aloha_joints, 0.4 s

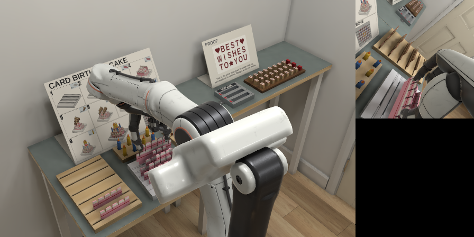R joints -3 17 91 -68 104 65, 572 -104 135, -18 2 -98, -4 -100 -2, 52, tips 21 17 177, 21 117 178, 9 64 89, -14 60 80, -31 59 72. Torso joints 349. Base. Camera -234 387 973, 63 -46 -62, -59 -81 0
[-0.045, 0.290, 1.593, -1.188, 1.821, 1.142, 0.38, 0.021, 0.017, 0.177, 0.021, 0.117, 0.178, 0.009, 0.064, 0.089, -0.014, 0.060, 0.080, -0.031, 0.059, 0.072, 0.349, 0.000, 0.000, 0.000]

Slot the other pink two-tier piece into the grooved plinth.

[-0.037, 0.306, 1.638, -1.171, 1.747, 1.210, 0.27, 0.022, 0.026, 0.176, 0.022, 0.108, 0.178, 0.009, 0.064, 0.089, -0.015, 0.060, 0.079, -0.031, 0.059, 0.072, 0.349, 0.000, 0.000, 0.000]
